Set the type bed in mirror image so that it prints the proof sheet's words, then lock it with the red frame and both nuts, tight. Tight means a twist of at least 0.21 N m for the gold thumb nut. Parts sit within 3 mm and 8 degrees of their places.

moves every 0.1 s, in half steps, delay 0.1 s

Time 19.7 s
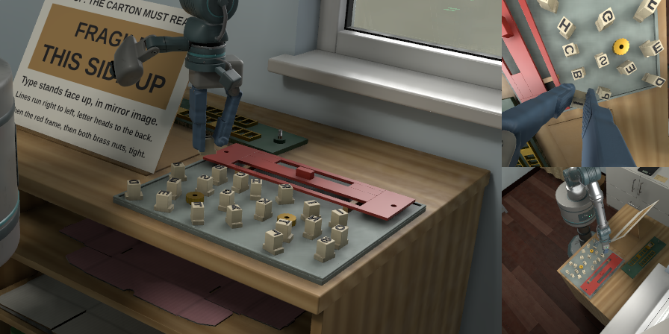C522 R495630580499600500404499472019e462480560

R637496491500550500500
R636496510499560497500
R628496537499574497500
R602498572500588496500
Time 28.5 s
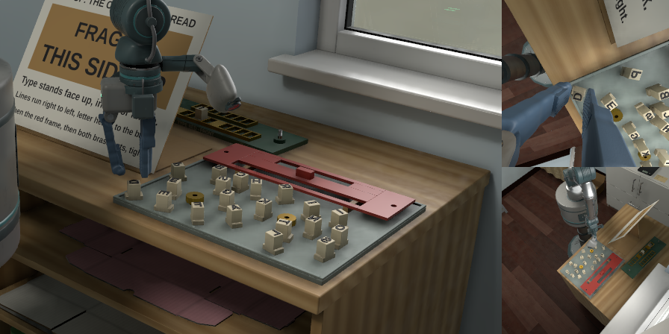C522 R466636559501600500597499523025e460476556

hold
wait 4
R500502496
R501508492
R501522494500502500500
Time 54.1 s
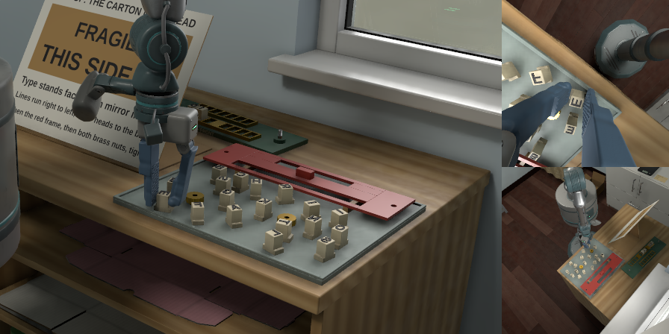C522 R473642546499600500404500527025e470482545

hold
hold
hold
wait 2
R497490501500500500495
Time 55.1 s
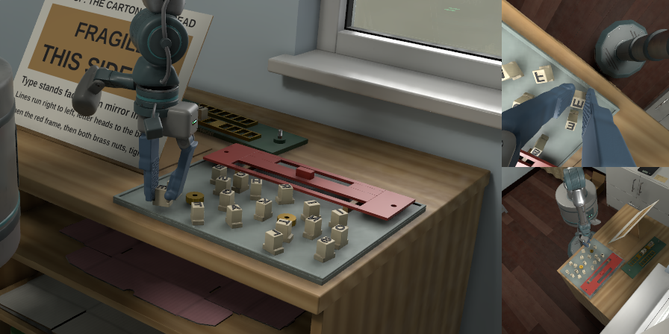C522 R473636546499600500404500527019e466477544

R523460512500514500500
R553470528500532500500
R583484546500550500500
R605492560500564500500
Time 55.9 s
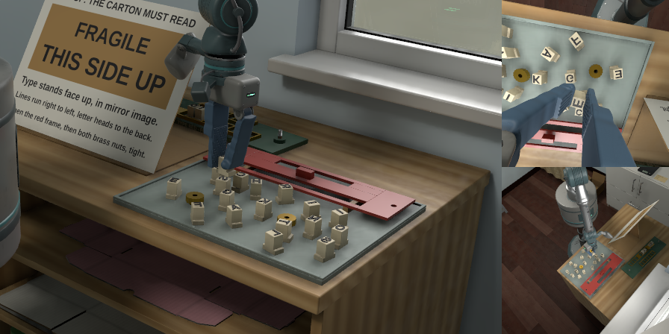C522 R503630564498600500438499579019e466480551

R582496605502568496500
R571496615501566498500
R556498624503564499500
R537498628503562497500
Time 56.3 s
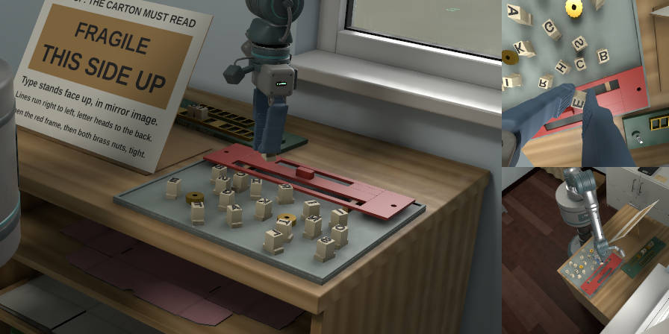C522 R521630588499600500487500599019e469490561

R517498633502560496500
R497496634502554496500
R475496634501548498500
R454498628503544499500
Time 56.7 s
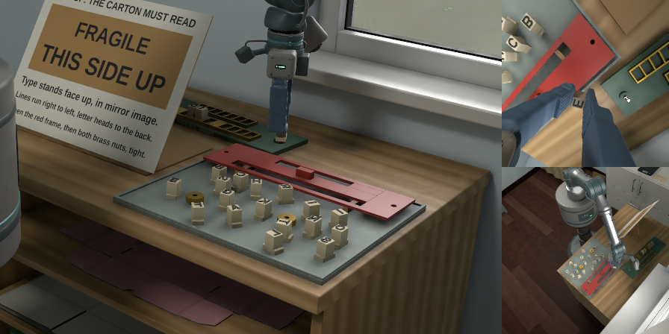C522 R523630612500600500521500598019e465499575

R437498621503538499500
R423498613503532499500
R412496603503528499500
R403498595503526499500
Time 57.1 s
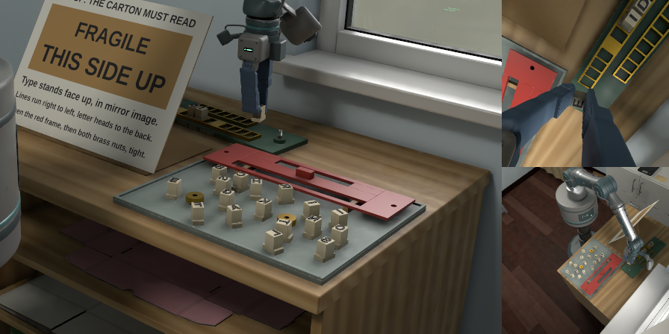C522 R508631638500600500548500588019e456503587

R396496590502524501500
R394498584500520500500
R396500581500518500500
R413506568502516501500
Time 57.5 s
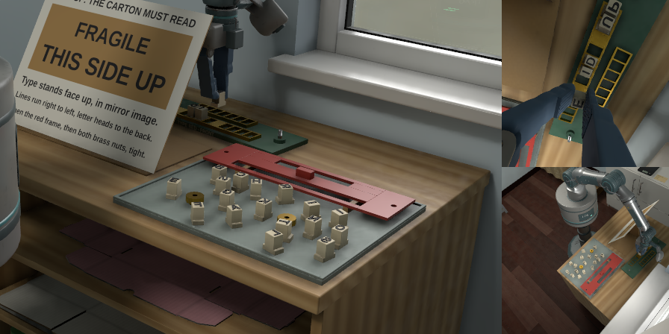C522 R487631656501600500561500579019e444503597

R437512548502514501500
R464522526
R485530509
R496528500
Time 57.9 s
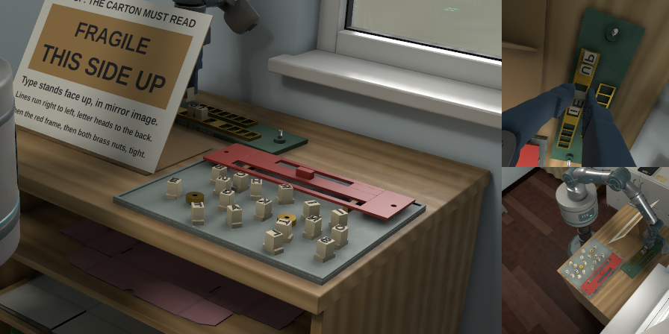C522 R478635664501600500566499575019e440507602

R500520496
R500510496
hold
hold
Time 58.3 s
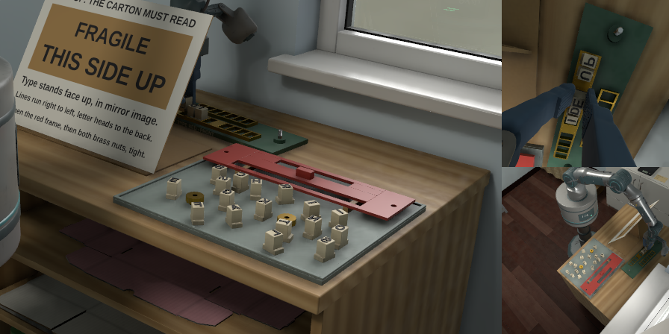C522 R478639663500600500566499576019e440510602

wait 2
R499496497500502500500
R500496496
R501496494
hold
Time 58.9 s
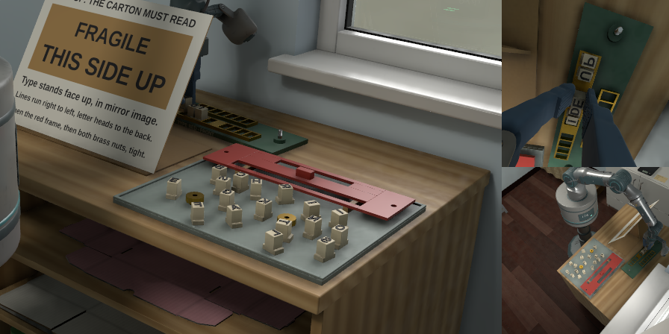C522 R478639663501600500566499575019e440510602

hold
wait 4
R500498500500498500500
R500502500
R500508500
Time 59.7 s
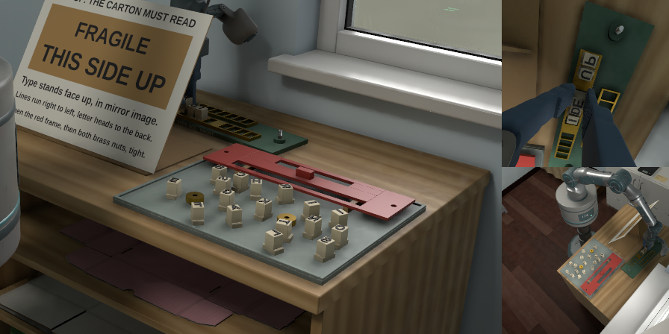C522 R478639663500600500566500576019e440510602

R499512497
R499510497
R499508497
R499510497
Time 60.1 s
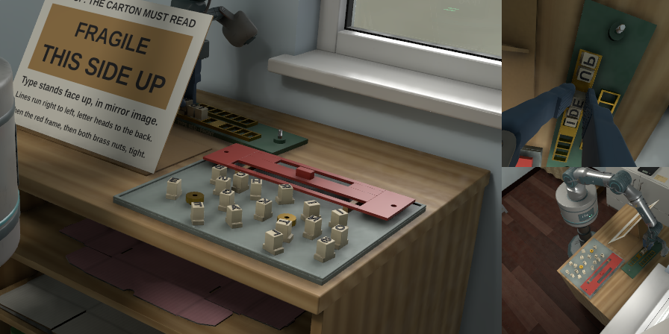C522 R478640663501600500565499576019e441511603

hold
hold
R499504497
R499496497
R499490497
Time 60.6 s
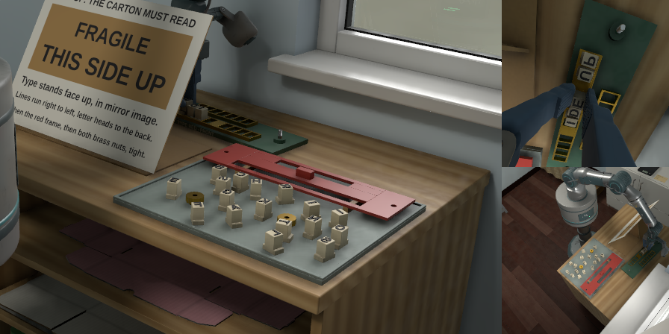C522 R478640663500600500565500576019e441511603

R499486497
R498486495
hold
hold
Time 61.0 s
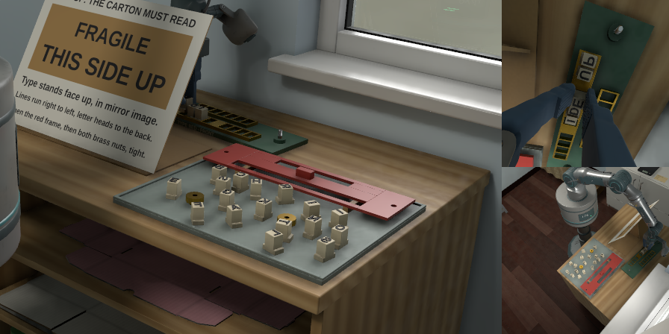C522 R478638663501600500565500576019e440510602

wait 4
R499498497
R499502497500498500500
R499508497
R499514497
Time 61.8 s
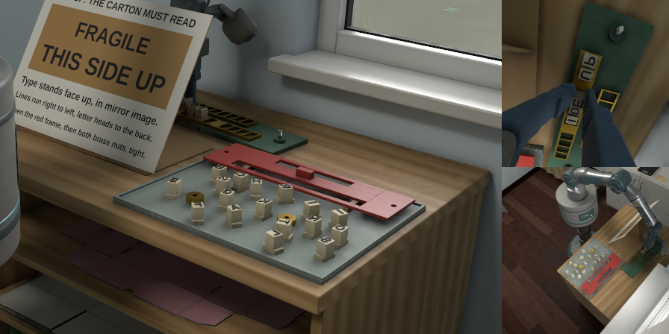C522 R478639663500600500565500576019e441510603

R501512498
R499508497502500501500
hold
hold
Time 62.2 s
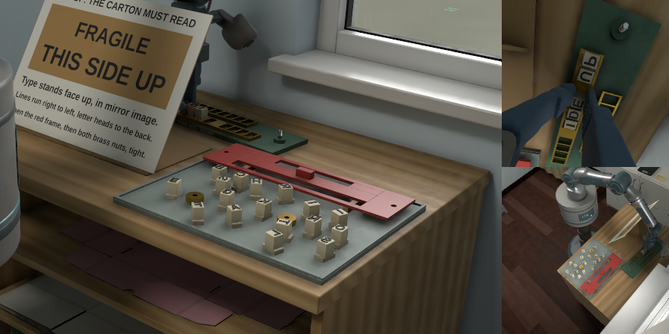C522 R478642663500600500565500576019e441512603

R499498497500500500510
R499498497500500500506
hold
hold
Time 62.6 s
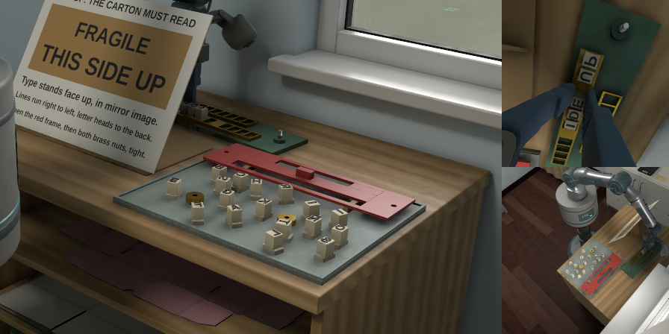C522 R478642663500600500565500576029e441512603

R501494498
R501486498
R502476501
R501468498
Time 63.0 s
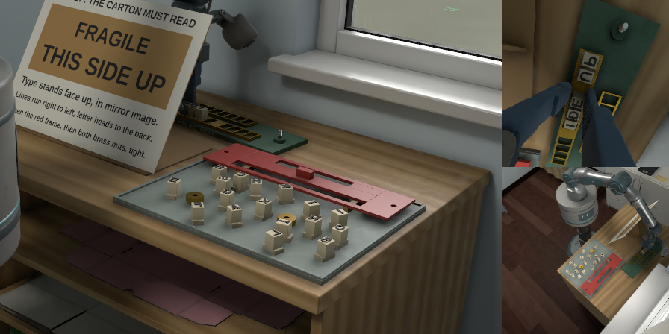C522 R479640664500600500565500576025e441511603

R502462495
R516464483
R536468468
R568482441500502500500
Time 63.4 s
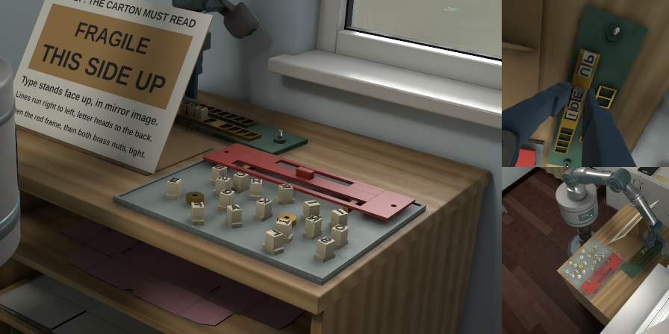C522 R482633661500600501565499576025e442506600

R592488421
R604496404500504500500
R603496397
R596498392498504499500
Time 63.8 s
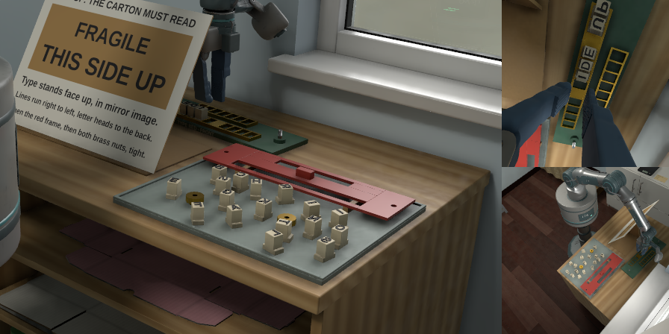C522 R501632644500600501566499575025e453503590

R591496385
R581498378500504500500
R572496372
R561498368498504499500
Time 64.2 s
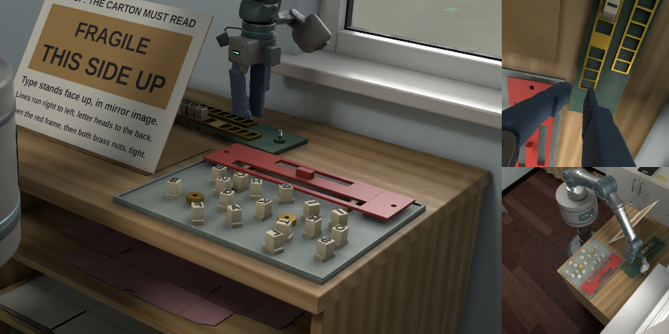C522 R518632620500600501568499573025e464501577

R554496364
R546498363498502499500
R539498360500502500500
R533498357
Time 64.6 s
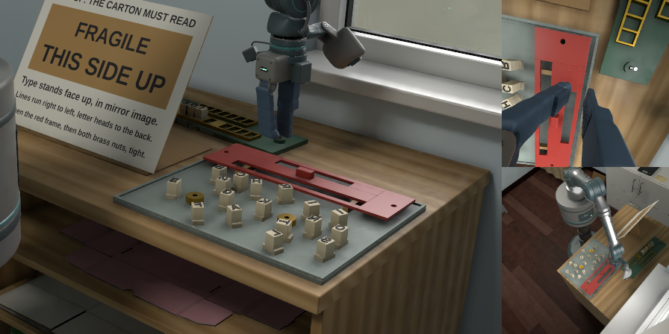C522 R527632596500600501569499573025e471496563

R530496355498502499500
R525498356498502499500
R524498357498504499500
R522498359
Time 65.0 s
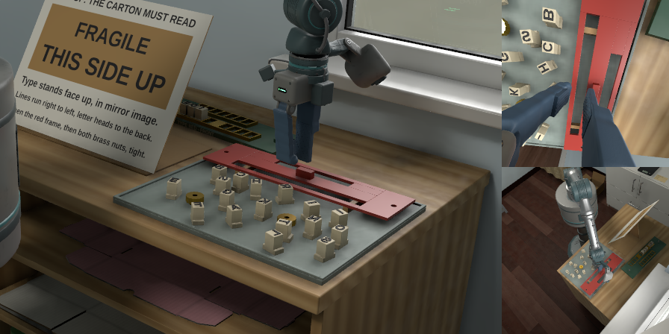C522 R534632564500600501570499571025e476493546

R520498358
R520496358498502499500
R521496356
R519498360497502501500
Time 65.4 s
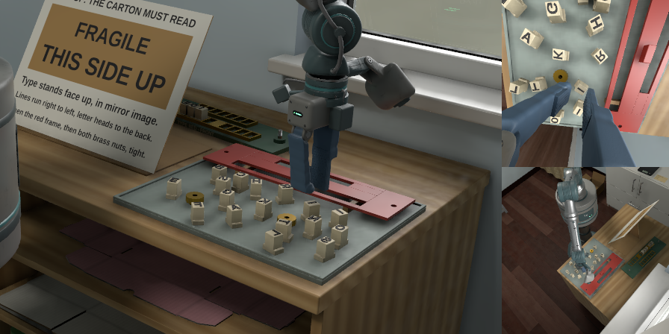C522 R538632535500600501571499570025e480492529

R518502368497502501500
R513510396
R508514429498502499500
R502510466
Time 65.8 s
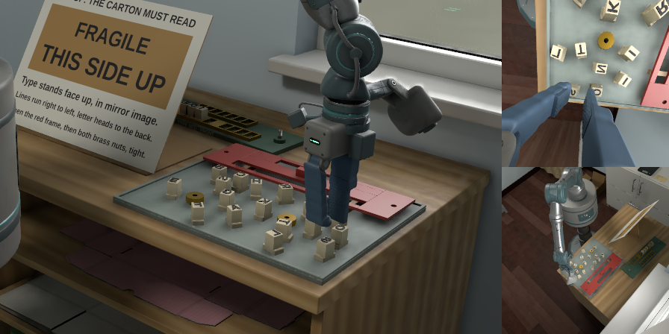C522 R541634515500600501572499570025e482495516

hold
hold
hold
hold
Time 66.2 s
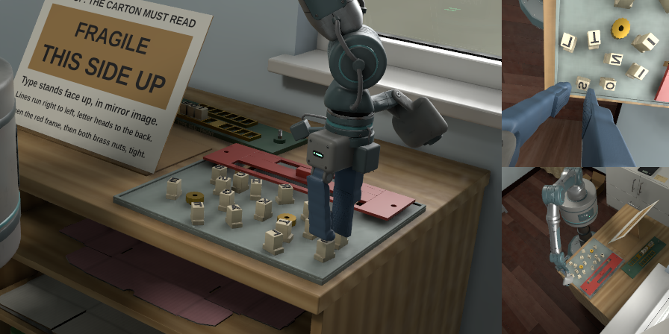C522 R542635512500600501572500569025e482495515

hold
hold
R496498505
hold
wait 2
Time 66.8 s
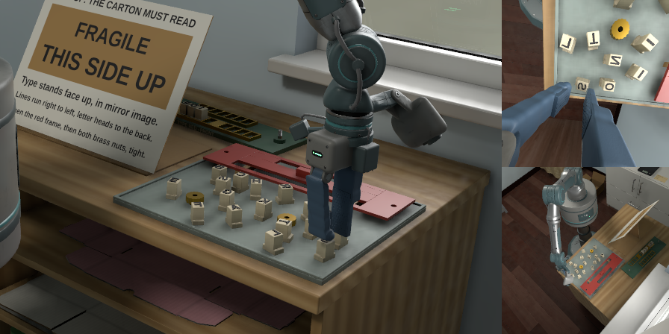C522 R541635513500600500572500569025e482495515

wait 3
R497502503
R497508507500498500500
R497522507
R497530503
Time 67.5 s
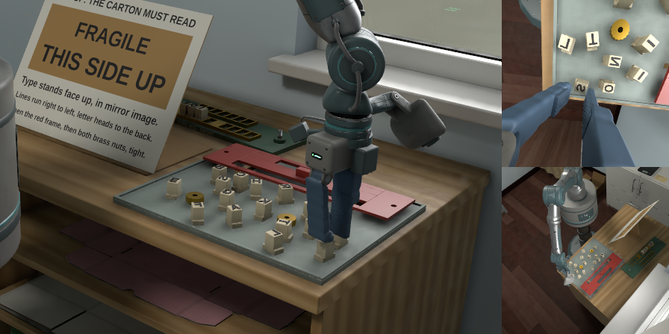C522 R541639514500600500571500570025e483497516

R495526498
R497514497
R496504498
R497500501
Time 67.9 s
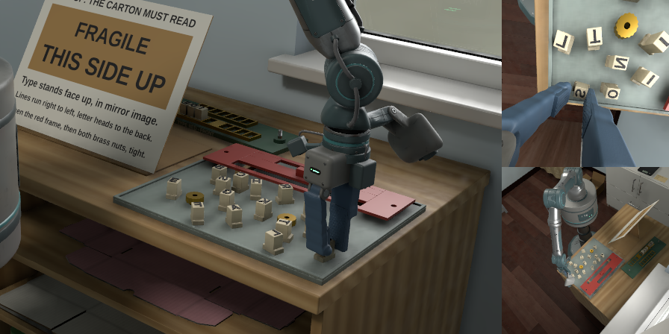C522 R541642513500600500571500570025e484500516

hold
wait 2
R497496501500500500490
hold
hold
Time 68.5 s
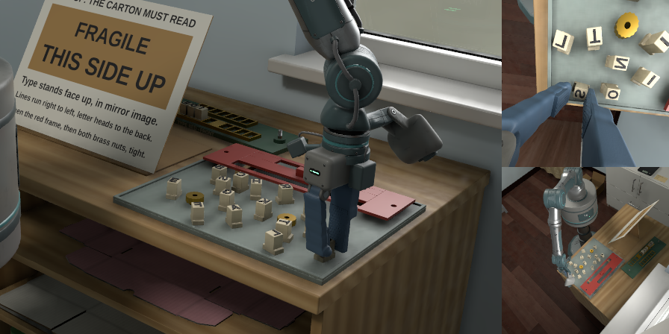C522 R541642513500600500572500570021e484500516

hold
R498490499
R498478499501500498495
R496464498
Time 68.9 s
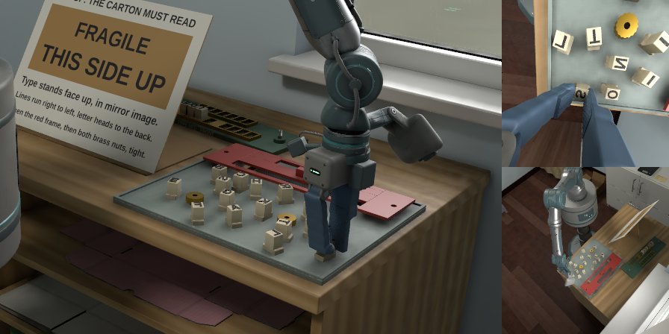C522 R541641513500600500571500570019e484499516

R496454500
R494454513
R494458532
R487470562
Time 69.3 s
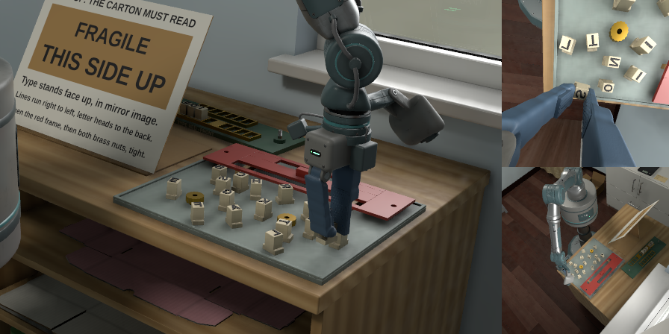C522 R541633515501600501572499570019e480492517

R481482597499498502500
R477492625
R476496638500498500500
R474498637
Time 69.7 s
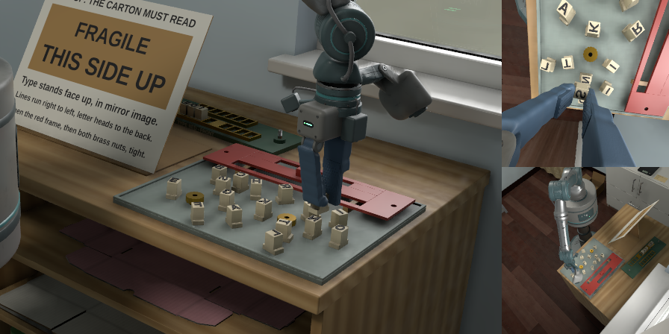C522 R538630535500600500571500570019e478490531

R474496637503498499500
R474496637502498501500
R476498638502496501500
R476498638
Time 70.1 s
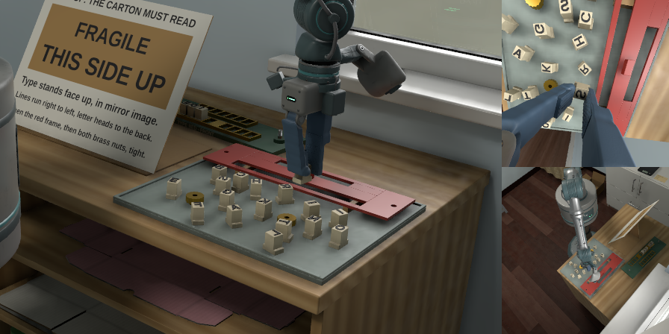C522 R533630562500600500570500571019e475491547

R475496640
R471496638503498499500
R467498637
R464498635501496498500
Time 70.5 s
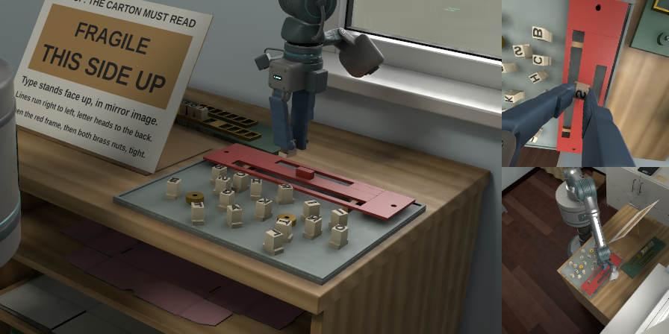C522 R529630590500600500569500572019e470495563

R459496635
R450496631502496501500
R443496628
R433498621502498501500
